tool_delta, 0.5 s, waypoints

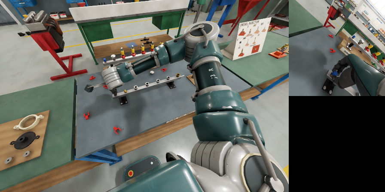R -181 455 363, 0 100 0, -45 0 89, 5, tips 15 33 124, 24 56 126, 5 52 125, -11 43 56, -22 42 51. Base. Camera 553, 0 80 59, 100 0 0

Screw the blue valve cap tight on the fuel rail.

R501498500498499623495t505515495i496485494m500493496r500500500l501499501 B500500500
